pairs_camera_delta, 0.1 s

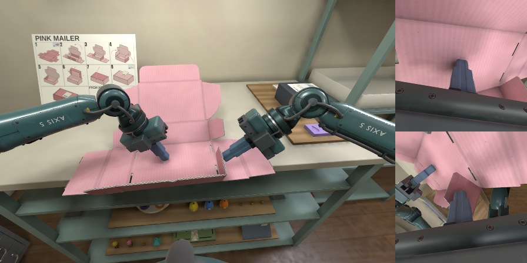R 76 60 422, -74 57 35, 66 72 22, 0. L -98 72 491, 42 68 60, 91 -35 -24, 0. Base. Camera 1238, 0 -78 -62

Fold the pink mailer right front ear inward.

R: position x=+48 y=+15 z=-2 rotation rx=+1.0 ry=-0.5 rz=-1.0 | L: position x=+1 y=+8 z=+7 rotation rx=-0.4 ry=-0.1 rz=+0.3 | base forward=+0 left=+0 turn_left=+0.0
